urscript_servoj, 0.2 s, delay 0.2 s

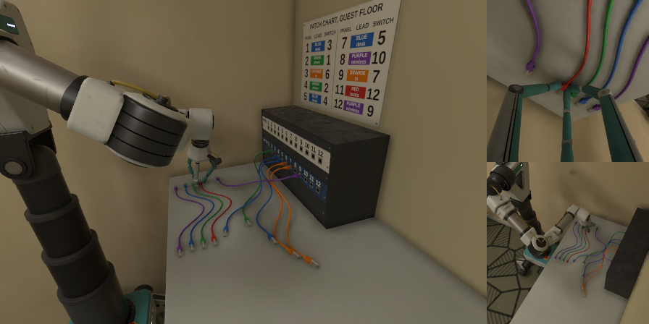R joints 59 19 -95 103 67 -61 -109, 414 154 832, -13 38 -92, -97 -22 5, 7, tips 0 -21 198, 3 1 199, -5 0 199. Torso joints 481. Base. Camera 395 -685 1262, 22 89 -40, 96 -27 -6
servoj([1.0211, 0.3327, -1.6513, 1.7898, 1.1735, -1.0668, -1.8949])
rq_move(245)
set_thumb([0.000, -0.021, 0.198])
set_index([0.003, 0.001, 0.199])
set_middle([-0.005, 0.000, 0.199])
set_torso([0.481])
set_base([0.000, 0.000, 0.0000])

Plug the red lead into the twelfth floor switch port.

servoj([1.0563, 0.3521, -1.6424, 1.8389, 1.2004, -1.0814, -1.8631])
rq_move(238)
set_thumb([0.000, -0.013, 0.196])
set_index([-0.010, -0.006, 0.193])
set_middle([0.010, -0.006, 0.193])
set_base([0.000, 0.000, -0.0001])
